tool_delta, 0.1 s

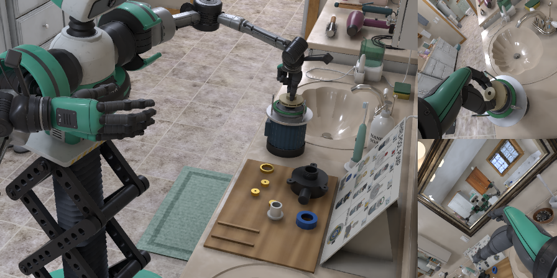R -127 492 963, 74 4 67, 67 -6 -74, 96, tips 15 -12 123, 21 106 124, 4 106 125, -13 107 122, -28 104 102. L 303 867 1759, -1 100 1, -11 0 -99, 32, tips 15 -23 125, 24 -70 126, 7 -71 126, -10 -40 66, -21 -39 60. Base. Camera 1077, 2 51 86, 100 -4 0

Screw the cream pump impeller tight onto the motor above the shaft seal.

R500500500 L500500500500501529481t500495500i500501500m500506500r500500499l500500500 B500500500
